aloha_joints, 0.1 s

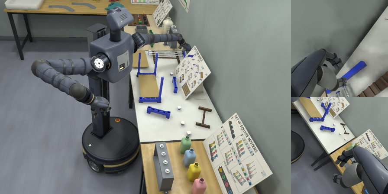R joints 45 115 -40 102 144 -81 -71, 327 -470 339, 1 0 -100, 42 91 0, 27, tips 15 26 124, 24 68 126, 6 68 125, -10 40 66, -21 39 60. L joints 143 116 -129 50 -106 45 144, 224 884 61, -13 25 -96, -87 -49 0, 28, tips 15 -25 125, 24 -69 125, 6 -68 125, -10 -40 66, -22 -39 60. Torso joints 652. Base. Camera 971 -1147 1222, -38 67 -63, 83 55 8
[2.503, 2.030, -2.257, 0.874, -1.850, 0.786, 2.508, 0.29, 0.015, -0.025, 0.125, 0.024, -0.069, 0.125, 0.006, -0.068, 0.125, -0.010, -0.040, 0.066, -0.022, -0.039, 0.060, 0.791, 2.015, -0.695, 1.786, 2.510, -1.408, -1.240, 0.28, 0.015, 0.026, 0.124, 0.024, 0.068, 0.126, 0.006, 0.068, 0.125, -0.010, 0.040, 0.066, -0.021, 0.039, 0.060, 0.652, 0.000, 0.000, 0.000]

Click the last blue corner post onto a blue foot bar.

[2.547, 2.026, -2.309, 0.831, -1.829, 0.767, 2.478, 0.30, 0.015, -0.025, 0.125, 0.023, -0.069, 0.126, 0.006, -0.068, 0.125, -0.011, -0.040, 0.066, -0.021, -0.039, 0.060, 0.790, 2.014, -0.693, 1.787, 2.510, -1.408, -1.239, 0.28, 0.015, 0.026, 0.124, 0.024, 0.068, 0.126, 0.006, 0.068, 0.125, -0.010, 0.041, 0.066, -0.021, 0.039, 0.059, 0.652, 0.000, 0.000, 0.000]
